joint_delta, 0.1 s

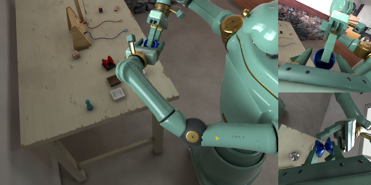R joints 80 77 -33 128 135 -89 119, 434 -242 314, 43 58 -69, 45 53 72, 43. L joints 87 -16 -49 55 145 -90 154, 435 -245 320, -54 -81 -21, -84 53 12, 80. Torso joints 255. Camera 575 435 926, -6 -59 -80, -98 18 -6

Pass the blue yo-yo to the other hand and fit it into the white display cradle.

R501499500500500500501486 L503507503497509489501500
